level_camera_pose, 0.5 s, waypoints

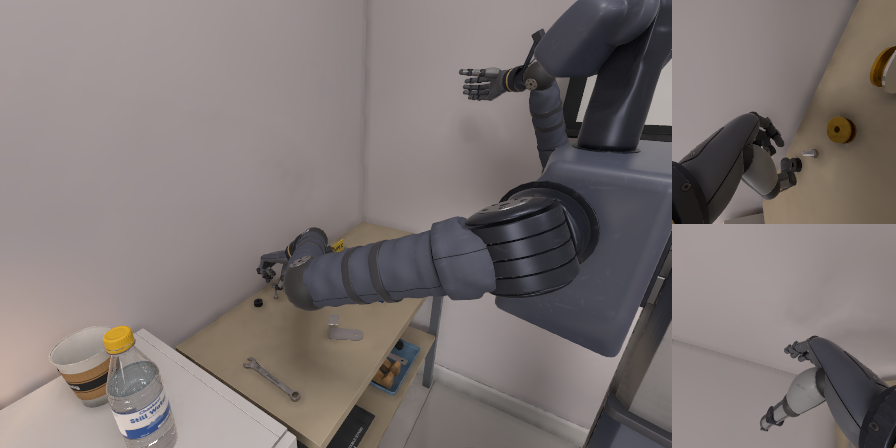R 395 -8 1093, -87 -6 50, 47 26 84, 96, tips 15 -12 123, 21 106 124, 4 106 125, -13 107 122, -28 104 102. L -206 556 830, -42 87 -27, 67 10 -73, 9, tips 17 -30 106, 18 -64 108, 6 -44 75, -10 -40 66, -22 -39 60. Base. Camera 603, -1 39 92, 100 1 0
R599498523413494550547526584096t500500500i500500500m500500500r500500500l500500500 L448639457458587473567510427009t500500500i500500500m500500500r500500500l500500500 B500500500

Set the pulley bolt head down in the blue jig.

L450648458457587474567511426009
